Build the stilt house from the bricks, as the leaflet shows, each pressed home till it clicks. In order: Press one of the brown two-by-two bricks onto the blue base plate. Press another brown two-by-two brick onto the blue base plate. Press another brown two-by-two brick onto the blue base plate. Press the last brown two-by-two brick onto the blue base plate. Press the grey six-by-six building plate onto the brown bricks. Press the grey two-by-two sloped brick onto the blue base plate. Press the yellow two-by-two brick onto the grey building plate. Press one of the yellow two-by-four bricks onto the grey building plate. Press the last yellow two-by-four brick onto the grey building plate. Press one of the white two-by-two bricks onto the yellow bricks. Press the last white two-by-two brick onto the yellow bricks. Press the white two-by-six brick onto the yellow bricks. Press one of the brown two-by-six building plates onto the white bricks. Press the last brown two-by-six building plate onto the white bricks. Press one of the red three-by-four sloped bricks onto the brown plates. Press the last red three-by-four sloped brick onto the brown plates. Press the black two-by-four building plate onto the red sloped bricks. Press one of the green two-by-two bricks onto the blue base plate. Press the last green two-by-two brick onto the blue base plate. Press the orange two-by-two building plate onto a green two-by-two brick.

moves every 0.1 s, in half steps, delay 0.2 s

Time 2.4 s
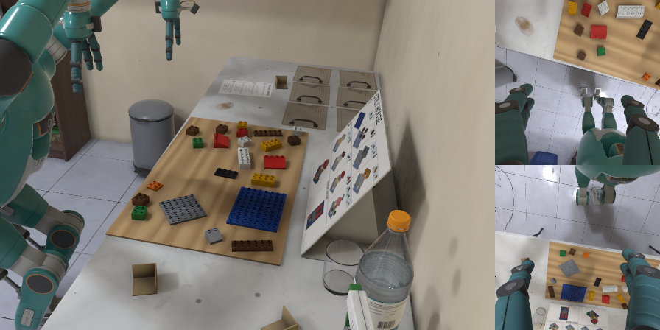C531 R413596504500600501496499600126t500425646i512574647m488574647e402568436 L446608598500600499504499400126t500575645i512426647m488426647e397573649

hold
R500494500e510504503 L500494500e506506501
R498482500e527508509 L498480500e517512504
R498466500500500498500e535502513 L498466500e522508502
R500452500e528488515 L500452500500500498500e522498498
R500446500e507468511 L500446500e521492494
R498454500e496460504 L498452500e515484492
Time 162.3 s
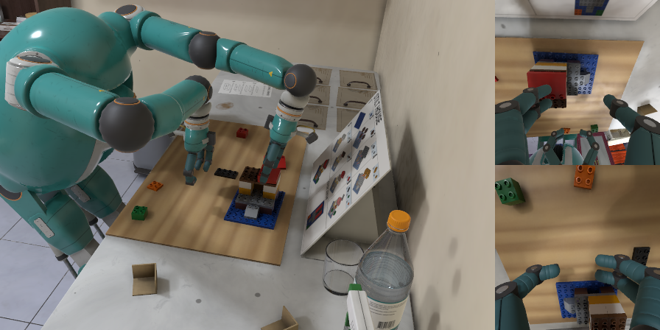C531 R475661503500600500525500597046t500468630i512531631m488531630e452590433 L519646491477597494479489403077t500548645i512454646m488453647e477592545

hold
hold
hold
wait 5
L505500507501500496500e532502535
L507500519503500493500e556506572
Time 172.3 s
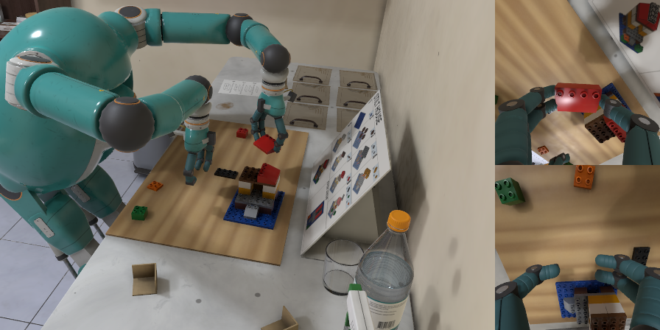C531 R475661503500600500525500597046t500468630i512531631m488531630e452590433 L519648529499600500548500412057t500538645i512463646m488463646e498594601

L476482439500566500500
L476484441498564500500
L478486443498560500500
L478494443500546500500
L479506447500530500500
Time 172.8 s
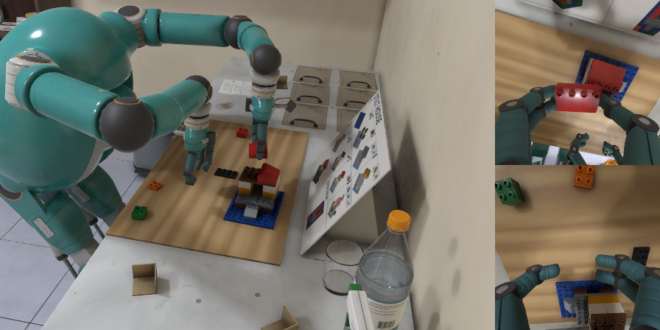C531 R475661503500600500525500597046t500468630i512531631m488531630e452590433 L513644513500600500491500400057t500538645i512463646m488463646e497592586

L486518466500514500500
L496522488
L500516500
L500506502498500498500
hold
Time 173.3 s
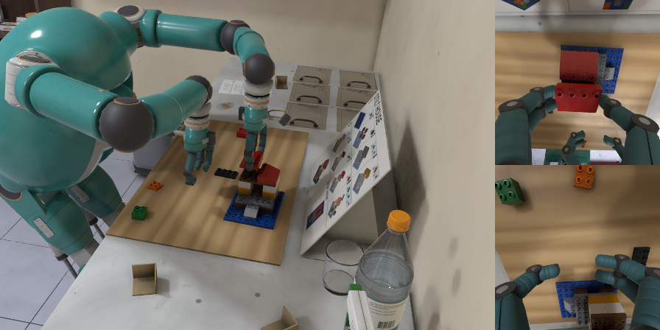C531 R475661503500600500525500597046t500468630i512531631m488531630e452590433 L510647506500600500477500403057t500538645i512463646m488463646e496593579

L500498500500500500500
hold
hold
hold
L498504500
L498510500
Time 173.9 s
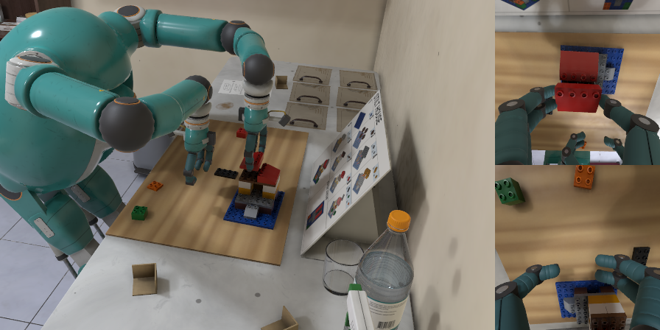C531 R475661503500600500525500597046t500468630i512531631m488531630e452590433 L510647506500600500477500403057t500538645i512463646m488463646e496593579

L500520500
L500526500
L502526500
L502522500
L502514502
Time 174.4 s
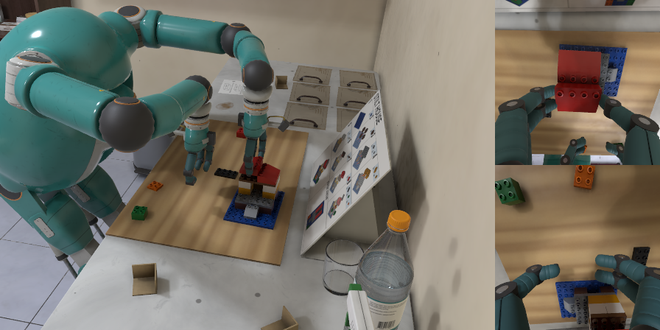C531 R475661503500600500525500597046t500468630i512531631m488531630e452590433 L510652506500600500477500403057t500538645i512463646m488463646e496596580

L501508504
L500504500
L499504494
L499502496
L500502502
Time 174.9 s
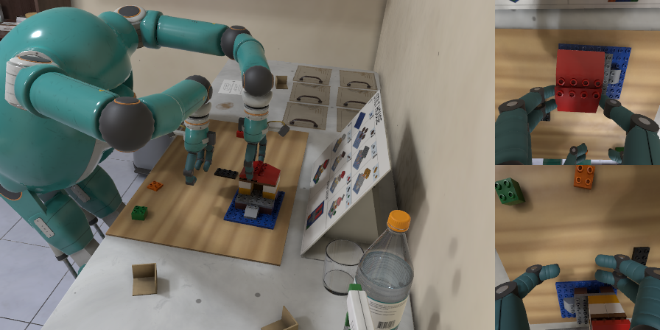C531 R475661503500600500525500597046t500468630i512531631m488531630e452590433 L510654506500600500477500403057t500538645i512463646m488463646e496597579

L501508504
L500514502
L500520502
L500524502
hold
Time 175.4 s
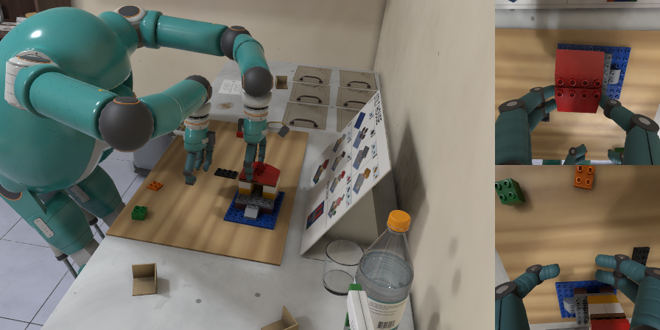C531 R475661503500600500525500597046t500468630i512531631m488531630e452590433 L510654506501600499477500403057t500538645i512463646m488463646e496597580

hold
L500514502t500475494i500520496m500520496
L500506502t500491499i500507499m500507499
L500506502t500501500i500499500m500499500
L500500502t500502500i500498500m500498500
L500470502t500503500i500497500m500497500
L501440504t500503500i500496500m500496500
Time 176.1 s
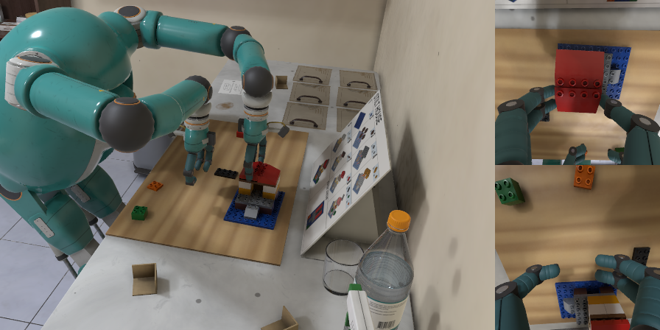C531 R475661503500600500525500597046t500468630i512531631m488531630e452590433 L510655506500600500477500403061t500540645i512462646m488462646e496597580

L502450522506502499500t500508500i500492500m500492500
L503484540512502496500t500506500
L506502550513500496500
L506504548512500498500i500498500m500498500
L503514530508500499500t500501501
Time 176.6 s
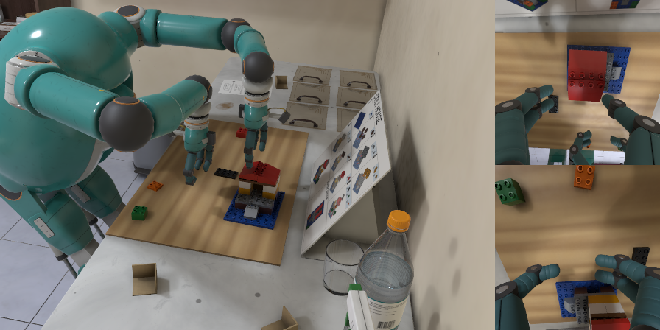C531 R475661503500600500525500597046t500468630i512531631m488531630e452590433 L510646512502600505476505403075t500547645i512454647m488455646e497592583

L500522510
L498520502
L500514500
L500524500
L500538500
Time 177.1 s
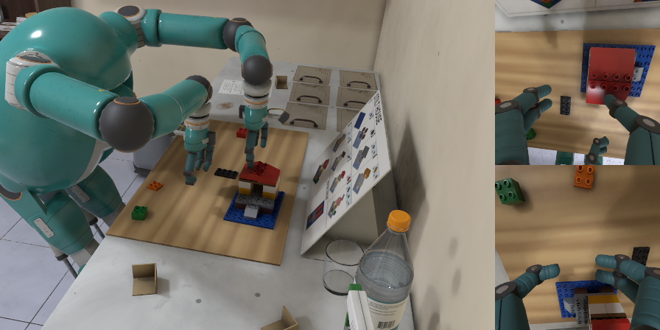C531 R475661503500600500525500597046t500468630i512531631m488531630e452590433 L511649517503600509476510403077t500548646i512453647m488454646e497593586

L501548504
L503554506
L505554507
Lt500503502
Lt500504502
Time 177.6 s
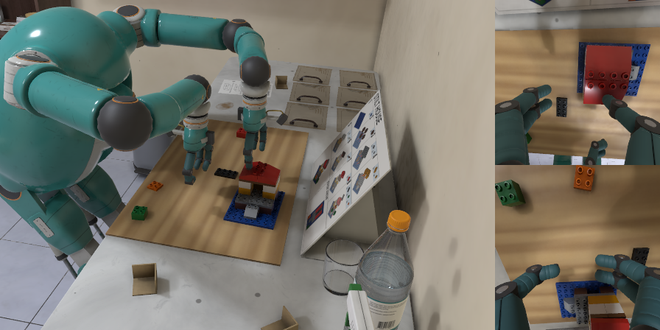C531 R474661503501600499525500597046t500468630i512531631m488531630e452590433 L510652516503600503475504403075t500545644i512453647m488454646e497595588

Lt500503503
hold
L509546507t500504503
L509542507
L505518507t500504503
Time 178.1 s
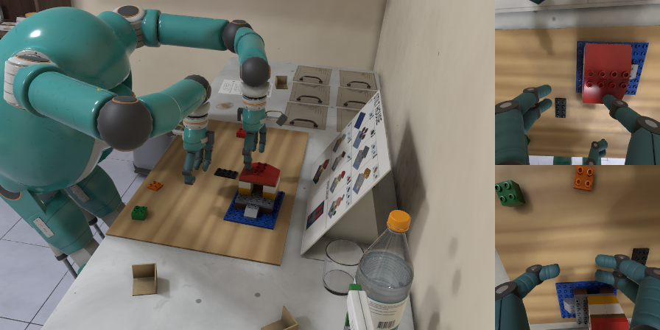C531 R474661503500600499525500597046t500468630i512531631m488531630e452590433 L510652517503600502474503403076t500547644i512453647m488454646e498596589

L501492508
L500476502
L498466500t500499501
L496464511506496499500t500497499
L492472528502492500500t500497498
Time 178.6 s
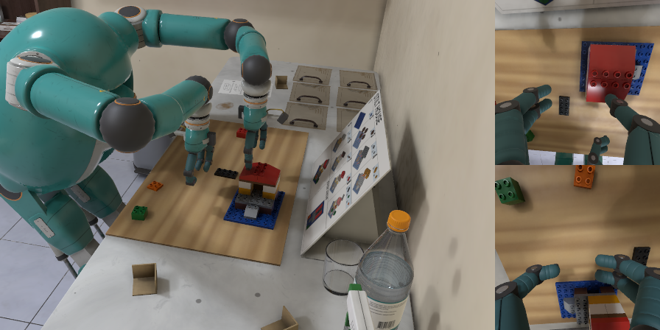C531 R475661503500600500525500597046t500468630i512531631m488531630e452590433 L510648518503600508476508403080t500551647i512453647m488454646e497592587

L488490561498478500500e506490562
L479508595496464501500e504498601
L474520616496452501500
R501502504 L471526620494444501500
R509506517 L469530623494442499500
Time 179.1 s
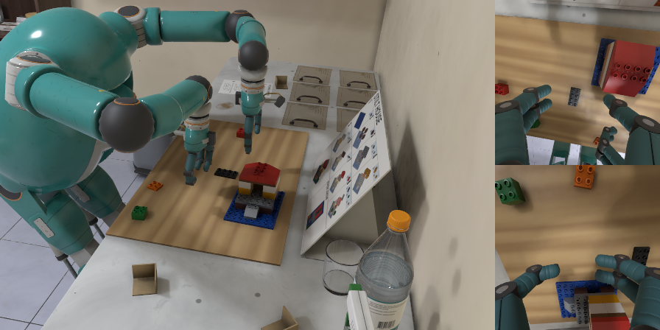C531 R475661503500600500525500597046t500468630i512531631m488531630e452590433 L506645533501600508495508400077t500548646i512453647m488454646e498591607

R520508537 L469528623494442499500
R535514563 L471528618494444499500
R546520586500502500500 L474530612496448499500
R554524596 L478534591498462500500e447488588
R555526598502502500500 L485536567498478500500e457494562
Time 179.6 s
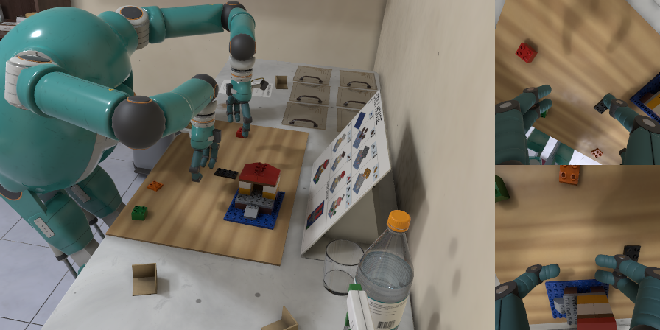C531 R481664513500600499525500597046t500468630i512531631m488531630e461594445 L498653565500600501546501411077t500548645i512453647m488454646e486592641

R546528584 L492534536e477506532
R535530563 L496528513500498500500e492510511
R520528533 L500516502
R506528511500500500500 L500508500
R500518502
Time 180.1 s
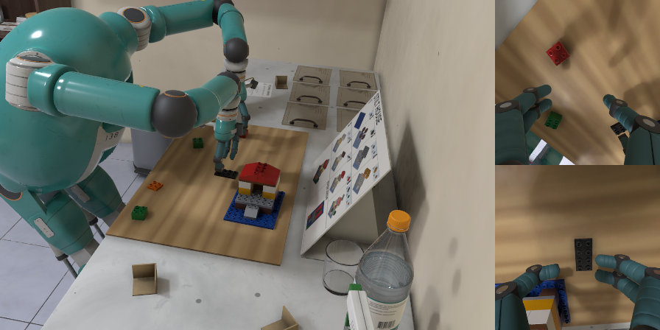C531 R493671535500600500526500596046t500468630i512531631m488531630e469600465 L495661577500600500559500419077t500548645i512453647m488454646e480592650

hold
hold
hold
hold
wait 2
R498520500500502498500t500503500i500495500m500495500 L502492514500492500500t500493500i500508500m500509500
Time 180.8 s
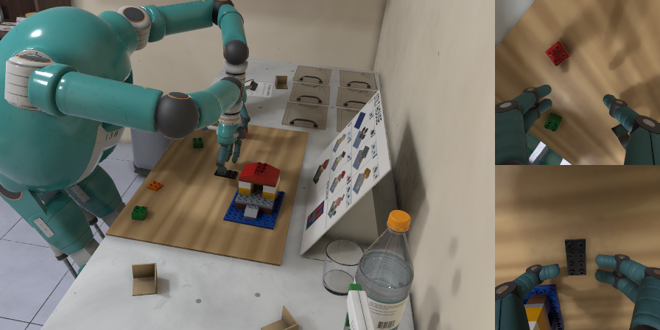C531 R493674535500600500526500596046t500468630i512531631m488531630e469601466 L495661577500600500559500419077t500548645i512453647m488454646e481592650

R496536501501504496500 L506488527500486500500t500489500i500512500m500512500
R494532501t500505500i500495500m500495500 L506498527m500511500
R498516500t500506500i500495500m500495500 L503510516t500496500i500505500m500505500
R500508500i500495500m500495500 Li500501500m500501500
Ri500495500m500495500 Lt500496500i500503500m500503500
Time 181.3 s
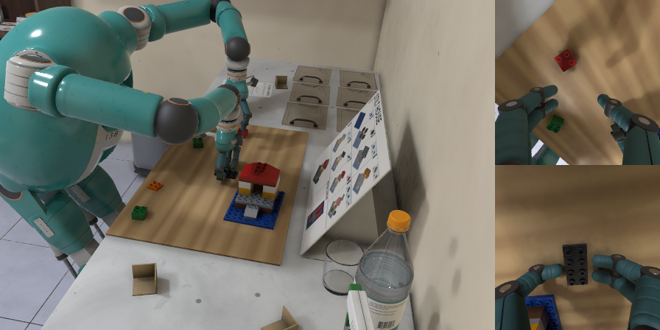C531 R492679535502600500528499596036t500473630i512526631m488525630e468604466 L496661582500600500564500423056t500538645i512464647m488464646e477591653

Rt500502500i500495500m500495500 Lt500497500i500502500m500502500
Rt500502500i500495500m500495500 Li500503500m500502500
Rt500498500i500495500m500500501 L500502500i500501500
Rt500500499i500499499m500499499
Rt500502498i500499499m500498499
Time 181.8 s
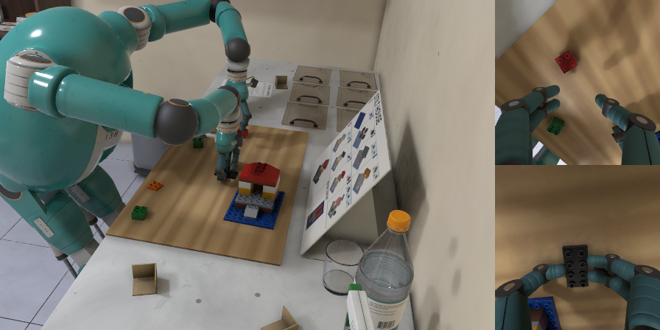C531 R492680535502600500528499596027t500475630i512520631m488520631e468605466 L497661582500600500564500423052t500535646i512466647m488466646e477591653

Rt500504498
R500496500t500505499i500498499m500497499
R500488500i500497499
R500468500500502500500
R502448498500508500500i500496499m500496499e503464495
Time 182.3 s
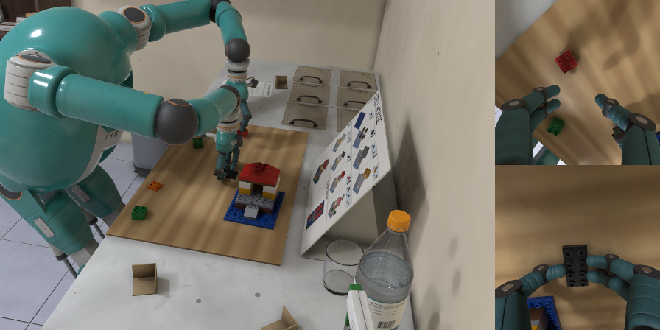C531 R492678535502600500528499596025t500477629i512519630m488519630e468604466 L497661582500600500564500423052t500535646i512466647m488466646e477591653

R503432495500528500500t500504498
R507428491500548502500t500505498i500495499m500495499
R512430484500560502500t500506497
R518440477498564502500
R527452467498566500500
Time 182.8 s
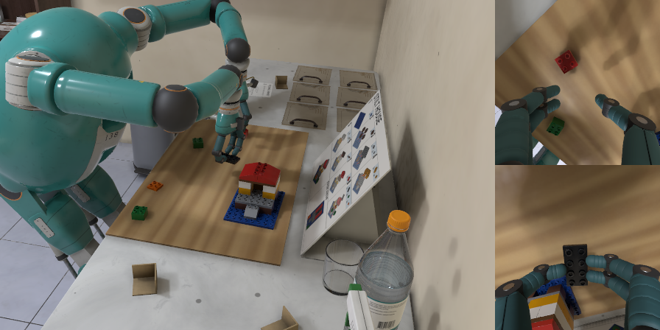C531 R494662533501600500556499583025t500477630i512519631m488519631e468594463 L497661582500600500564500423052t500535646i512466647m488466646e477591653

R534462460500566500500e492474477 L500500500
R537474453500566500500e490478473
R538480449500566500500e490488473
R538484449500564500500e490490475
R540486449500564500500e490492477
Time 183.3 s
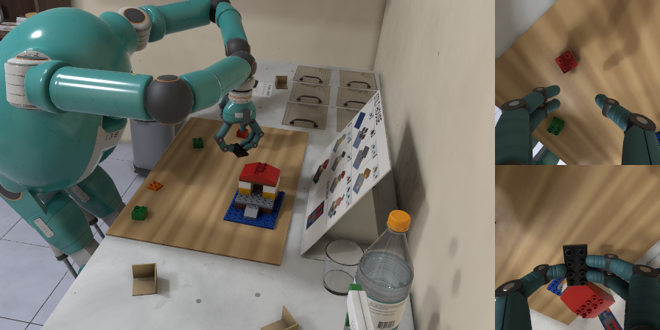C531 R503652522501600500594500535025t500477630i512519631m488519631e466589457 L497661582500600500564500423052t500535646i512466647m488466646e477591654

R541484451500562500500e491490481
R537488453500558500500
R535496454500546500500
R533506456500530500500
R522516472500514500500
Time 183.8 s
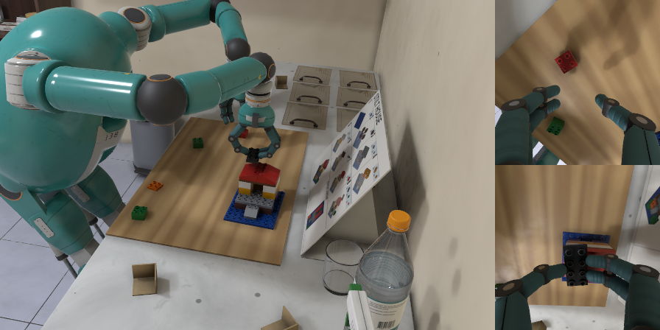C531 R513649509500600500598500482025t500477630i512519631m488519631e464587452 L497661582500600500564500423052t500535646i512466647m488466646e477591653

R509520490
R500514500
hold
hold
hold
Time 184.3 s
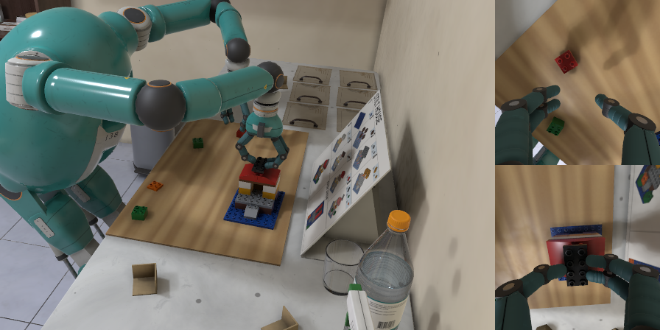C531 R516652506500600500597500476025t500477630i512519631m488519631e464589452 L497661582500600500564500423052t500535646i512466647m488466646e477591653

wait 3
R502502502500500498500t500507497i500493496m500493496
R503504506501498496500
R501506504t500508497
R500506500i500493497m500493497
R500506500
R500504502
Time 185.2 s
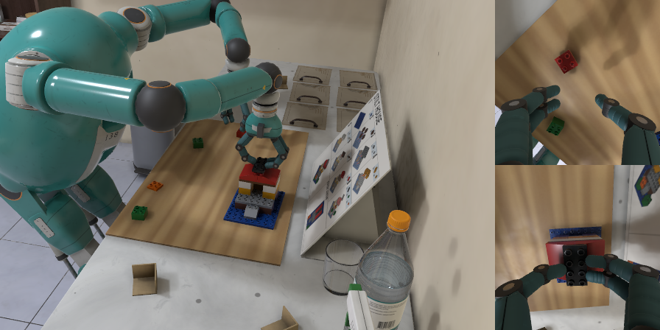C531 R516653506502600501597498477025t500477630i512518630m488518630e464590451 L497661582500600500564500423052t500535646i512466647m488466646e477591653

R498502500
R495502497
R499502494
R505502495t500507497i500495498m500495498
R504502501t500505498i500497499m500497499
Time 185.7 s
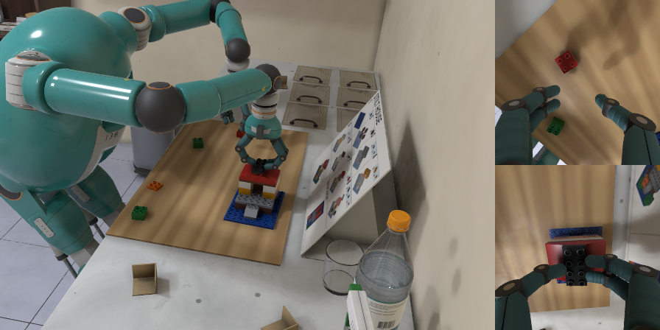C531 R516654506502600500597498477024t500477630i512518630m488518630e464590451 L497661582500600500564500423052t500535646i512466647m488466646e477591653

R499504504
R499512504
R498520502
R500530502
R500536500
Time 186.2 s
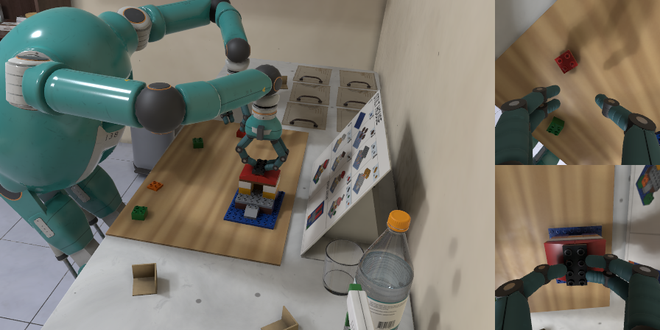C531 R516654506502600500597498477024t500477629i512519631m488519631e464591451 L496661582500600500564500423052t500535646i512466647m488466646e477591653

R500534500
hold
hold
R500512500t500502500i500498500m500498500
R502498500t500500501i500500501m500500501e503494504
R506496499t500498500i500501500m500501500e503490506
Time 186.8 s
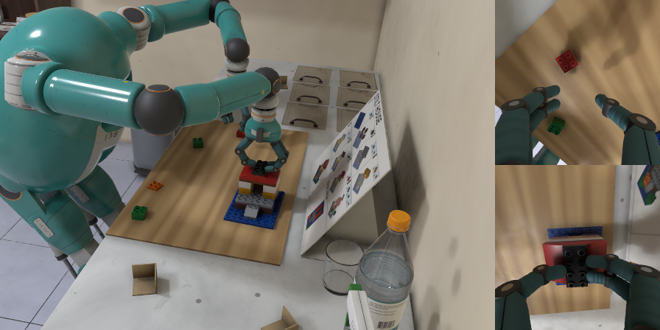C531 R516655506503600501597498477025t500477627i512519630m488519629e464591451 L496661582500600500564500423052t500535646i512466647m488466646e477591653

R506496499t500497500i500503500m500503500
R504496501t500496499i500505500m500505500
R502496502t500494501i500508500m500507500
Rt500494501m500506500
Rt500495502m500505500
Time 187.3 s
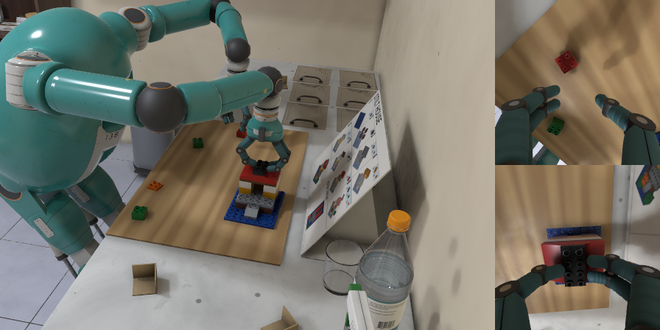C531 R517655506502600500597498477031t500473628i512522630m488522630e464590452 L497661582500600500564500423052t500535646i512466647m488466646e477591654

Rt500496502
Rt500498501
hold
Rm500500501
R498500500502500500500t500501499
